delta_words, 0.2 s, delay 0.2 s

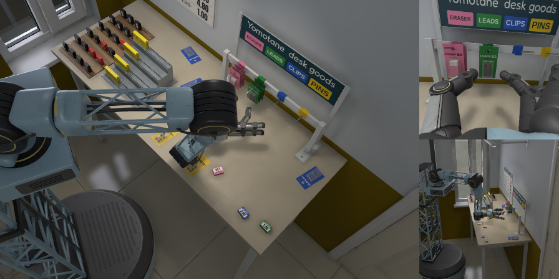R 158 1116 797, 73 -14 67, 67 -1 -74, 47, tips 0 -36 176, 30 125 157, 0 34 179, -30 124 157. Base. Camera 2087, 3 86 50, 100 -4 0

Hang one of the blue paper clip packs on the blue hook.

R left 12 up 2 away 2 tipnear 4 ccw 3 tipleft 8 close 3t500502500m500498500r500502499 B500500500
